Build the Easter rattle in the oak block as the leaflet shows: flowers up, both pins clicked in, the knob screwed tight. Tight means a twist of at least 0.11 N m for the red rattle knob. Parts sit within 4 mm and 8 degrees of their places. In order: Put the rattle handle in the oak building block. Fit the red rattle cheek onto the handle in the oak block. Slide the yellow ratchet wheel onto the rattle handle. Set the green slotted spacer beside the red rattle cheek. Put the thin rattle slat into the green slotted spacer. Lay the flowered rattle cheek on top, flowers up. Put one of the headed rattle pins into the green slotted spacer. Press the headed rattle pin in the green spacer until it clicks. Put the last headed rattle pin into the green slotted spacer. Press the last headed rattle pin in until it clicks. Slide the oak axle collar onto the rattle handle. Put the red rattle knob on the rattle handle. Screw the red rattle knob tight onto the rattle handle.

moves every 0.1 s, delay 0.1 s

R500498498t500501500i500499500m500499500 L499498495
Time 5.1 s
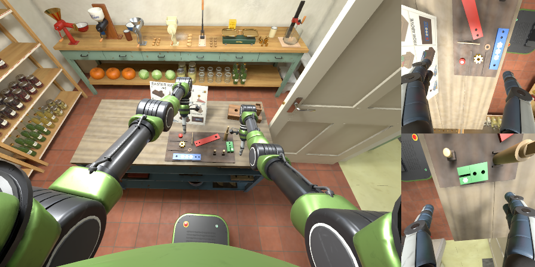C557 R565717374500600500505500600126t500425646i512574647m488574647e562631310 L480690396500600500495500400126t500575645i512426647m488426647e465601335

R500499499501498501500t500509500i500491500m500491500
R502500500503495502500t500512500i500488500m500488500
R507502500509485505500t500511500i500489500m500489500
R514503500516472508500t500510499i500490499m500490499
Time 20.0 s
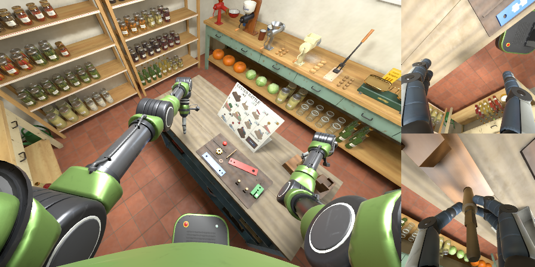C557 R660712343496600500400496500016t500484644i512517646m488517646e588646278 L480690397500600500495500400126t500575645i512426647m488426647e465600335

R499501499
R499501499
R499501499
R499501499
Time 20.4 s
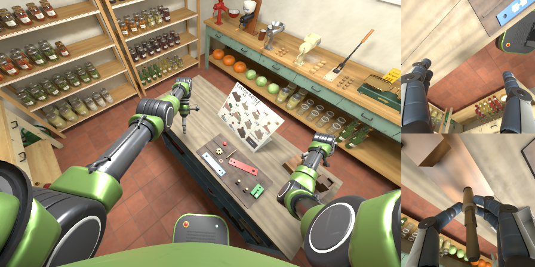C557 R660712343496600501400496500016t500484644i512517646m488517646e588646278 L480690397500600500495500400126t500575645i512426647m488426647e465600335

R499502499
R499504499
R499506499
R499506499
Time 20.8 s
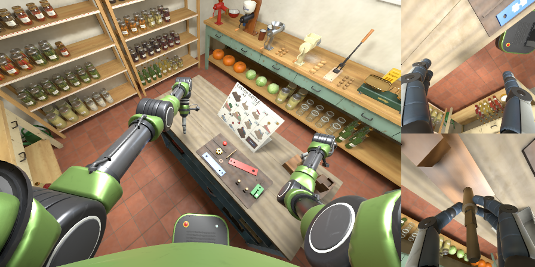C557 R660713343496600501400496500016t500484644i512517646m488517646e588646278 L480690397500600500495500400126t500575645i512426647m488426647e465600335

R499506499
R499506499
R499506499
R499505499
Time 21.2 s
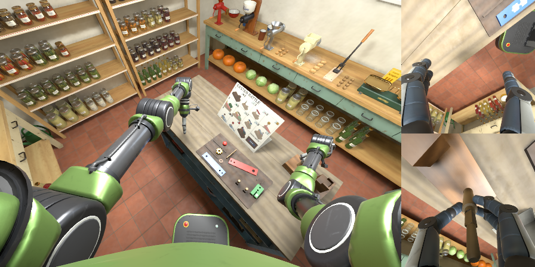C557 R660716343496600501400496500016t500484644i512517646m488517646e588646278 L480690397500600500495500400126t500575645i512426647m488426647e465600335

R499506499
R498506499
R498506499
R499506499
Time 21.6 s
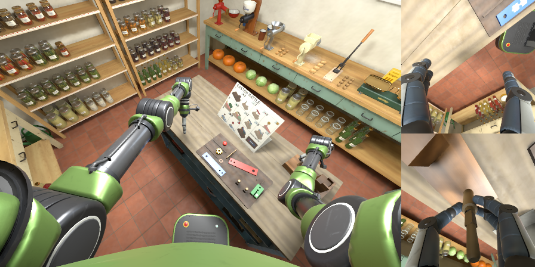C557 R660718343496600501400496500016t500484644i512517646m488517646e588646279 L480690397500600500495500400126t500575645i512426647m488426647e465600335

R499506499
R499506498
R499505498
R499505498
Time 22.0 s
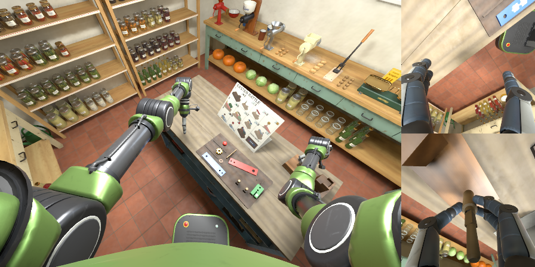C557 R660721343496600501400496500016t500484644i512517646m488517646e589646279 L480690397500600500495500400126t500575645i512426647m488426647e465600335

R499504499
hold
hold
hold
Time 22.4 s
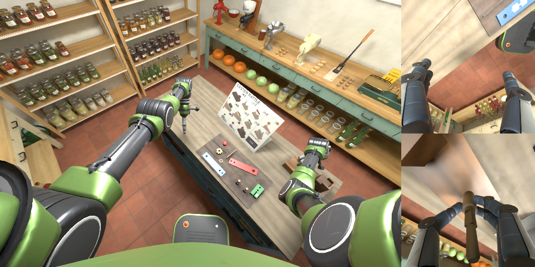C557 R661722343496600501400496500016t500484644i512516646m488517646e589645279 L480690397500600500495500400126t500575645i512426647m488426647e465600335

Rt500511496i500489496m500489496 L498502498502500499500e498512495
Rt500504499i500496499m500496499 L497507500504500499500e496525487
Rt500499500i500501500m500501500 L495509500505500499500e495531486
Rt500498500i500502500m500502500 L496507499e496520489
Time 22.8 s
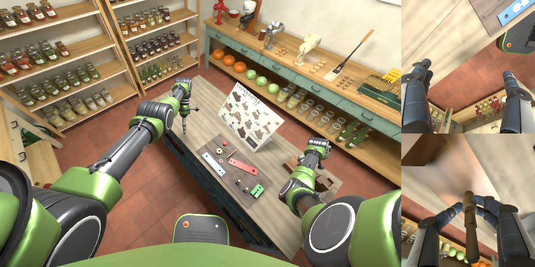C557 R661722343496600501400496500017t500483644i512517646m488517646e589645279 L480691397500600501495501400126t500575645i512426647m488426647e464604334

Rt500497500i500503500m500503500 Le498507496
R499499499t500496500i500504500m500504500 L498500498501500500500e500499499
Rt500487500i500513500m500513500 Le500496501
Rt500485500i500515500m500515500
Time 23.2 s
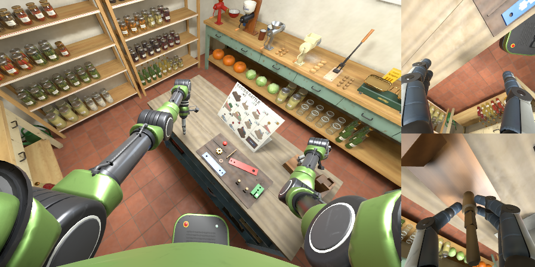C557 R660722343496600501400496500023t500480645i512520646m488520646e589645279 L479692398501600505495505400126t500575645i512426647m488426647e464610331

hold
Rt500493500m500506500
Rt500497501
R499498498
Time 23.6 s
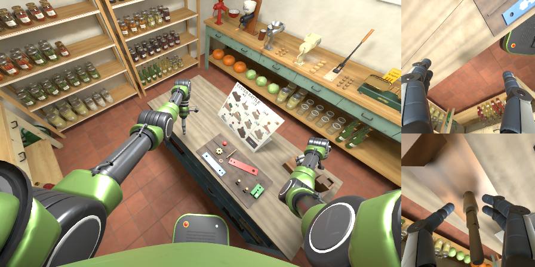C557 R660722343496600501400496500052t500465645i512534646m488534646e589645279 L479692398501600505495505400126t500575645i512426647m488426647e463610331

R499494497500501500500 L498503496501500500500
R499488495500503500500 L495510495503500499500
R499471490500508500500 L488527488508500498500
R498455483500513500500 L480540479514500498500
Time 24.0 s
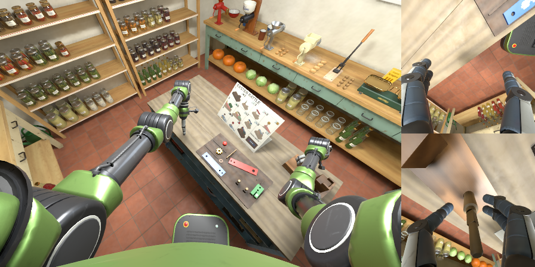C557 R660720343496600501400496502054t500464646i512535646m488534646e588646279 L478694397501600506495506400126t500575645i512426647m488426647e463611330

R498447477500518500500 L475544466517500498500
R497449474500521500500 L473539456519500498500
R498460468499525501500 L472531448519499498500
R499480458499534501500 L472519439519499498500
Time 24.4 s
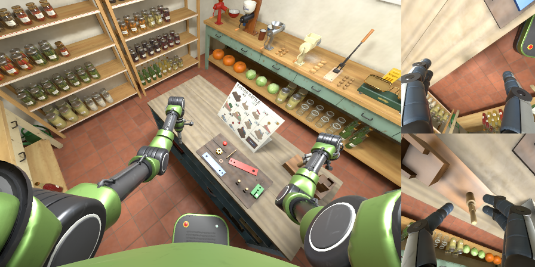C557 R660705336497600502402496521054t500464646i512535646m488534646e586648275 L471708387503597524495524403126t500575645i512426647m488426647e458636309

R499501447498543501500 L472507431519500498500
R499518437498552501500 L473492424519500499500
R498529430498558500500 L474480420519500500500
R498534426498561500500 L477468420518499500500
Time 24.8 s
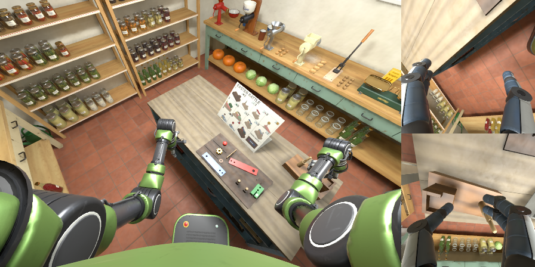C557 R660705319497600503424495565054t500464646i512535646m488534646e585650270 L462710366505589544496545411126t500575645i512426647m488426647e451654275

R498536424497562500500 L480459423516499500500
R498536424497562500500 L482452427515500500500
R498536426497562500500 L484448431514500501500
R498534430497559500500 L486447438512500501500
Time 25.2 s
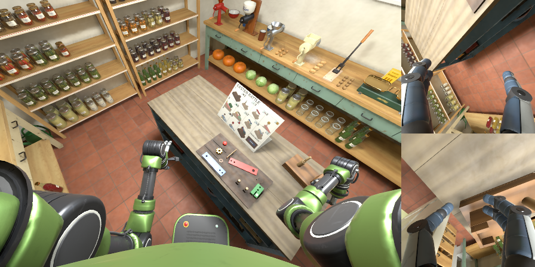C557 R660717295499600503484497599054t500464646i512535646m488534646e586651265 L456697342505580560497560420126t500575645i512426647m488426647e447657241

R498531437497552500500 L489450446510499501500
R498522453497538500500 L492462462507499501500
R498513471498524500500 L495476477505500500500
R499505486 L497488490
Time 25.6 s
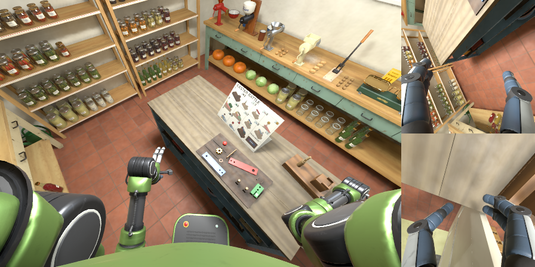C557 R660727277500600501538500592054t500464646i512535646m488534646e589651260 L453682326503573568496568427126t500575645i512426647m488426647e446651219

L498495497501500500500
L498499499
hold
hold
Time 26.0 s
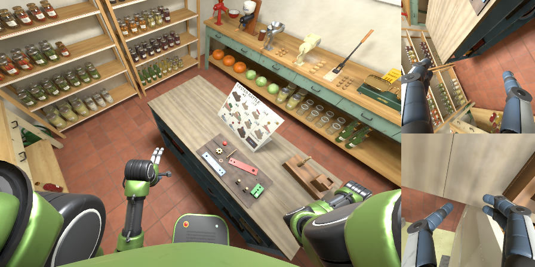C557 R660728274500600500544500590054t500464646i512535646m488534646e590651258 L452680324503572569496570428126t500575645i512426647m488426647e446650215

R499499499 L499500499
hold
hold
R499500500 L498500499
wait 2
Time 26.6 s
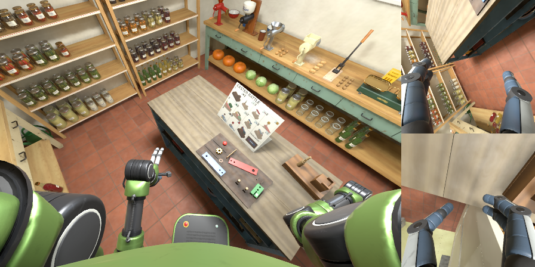C557 R660728274500600500544500590054t500464646i512535646m488534646e590651259 L452680324503572569496569428126t500575645i512426647m488426647e446650215

hold
hold
B503503500
B509509500
B515516500
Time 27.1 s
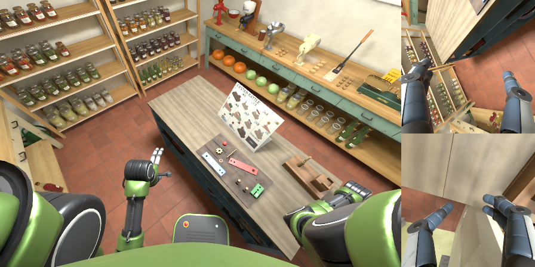C557 R660728275500600500544500590054t500464646i512535646m488534646e590651259 L452680324503572569496570428126t500575645i512426647m488426647e446650215

R497498502 B520522500
B526528501
B531533501
B535538500
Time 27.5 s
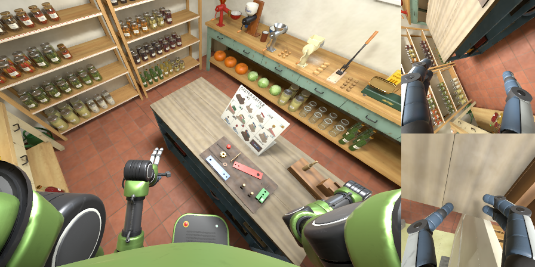C557 R659728275500600500544500590054t500464646i512535646m488534646e589651260 L451680324503572570496570428126t500575645i512426647m488426647e446650216

B539542500
B543546501
B545548501
B547550500
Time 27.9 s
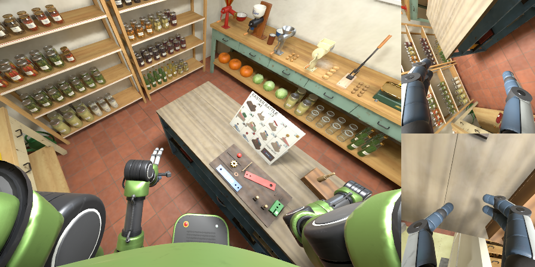C557 R659728275500600500544500590054t500464646i512535646m488534646e589651259 L452680324503572570496570428126t500575645i512426647m488426647e446650215

B549552500
B550554501
B550553501
B549552501
